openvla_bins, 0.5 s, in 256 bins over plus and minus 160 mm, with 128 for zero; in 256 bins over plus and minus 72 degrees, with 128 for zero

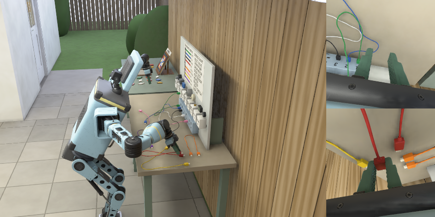R 98 279 2073, 50 82 28, 16 -40 90, 19. L -116 -228 2736, 20 88 43, -15 -41 90, 30. Base. Camera 1160, 0 -91 -41

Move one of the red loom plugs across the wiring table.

112 37 130 128 101 116 0 128 128 128 128 128 128 69 128 128 128
